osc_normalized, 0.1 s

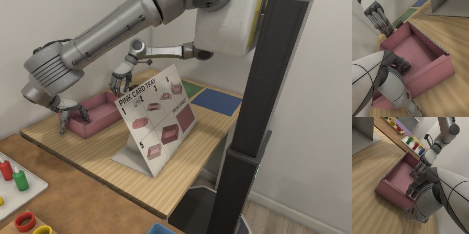R 545 -4 86, 8 10 -99, 5 99 10, 34, tips 15 26 134, 25 76 135, 7 76 135, -11 76 131. L 573 267 17, 1 -2 -100, 5 100 -2, 104, tips 9 10 133, 25 -112 135, 7 -112 136, -11 -113 132. Base. Camera -196 785 630, 40 -74 -54, -86 -51 7

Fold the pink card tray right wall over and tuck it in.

[-0.003, -0.003, 0.002, 0.000, 0.000, 0.000, 0.35, 0.000, 0.000, 0.000, 0.000, 0.000, 0.000, 0.000, 0.000, 0.000, 0.000, 0.000, 0.000, 0.000, 0.000, 0.000, 0.000, 0.000, 0.000, -1.00, 0.000, 0.000, 0.000, 0.000, 0.000, 0.000, 0.000, 0.000, 0.000, 0.000, 0.000, 0.000, 0.000, 0.000, 0.000]
